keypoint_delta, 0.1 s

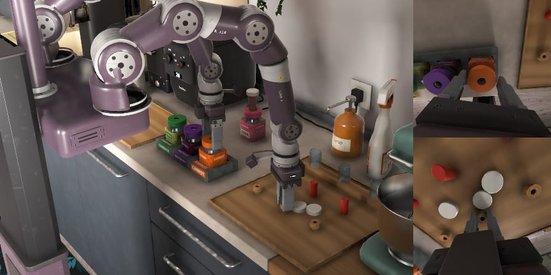R 165 884 1333, 0 100 0, 25 0 -97, 23. L -21 807 1560, -2 100 0, 34 1 -94, 69. Base. Camera 914, -2 46 89, 100 5 0

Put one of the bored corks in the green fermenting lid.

R500500500502500492498500508 L500500499500500501498500501 B500500500
